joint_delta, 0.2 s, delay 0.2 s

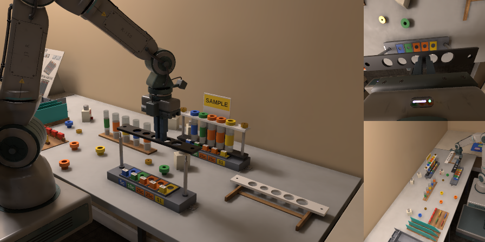R joints 44 7 14 123 -2 50 -27, 383 -193 187, 1 -1 -100, -3 -100 1, 8. Torso joints 540. Base. Camera -361 -819 582, 76 56 -33, 60 -80 2

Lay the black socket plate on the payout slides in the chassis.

R488493507531503478517492 B500500500
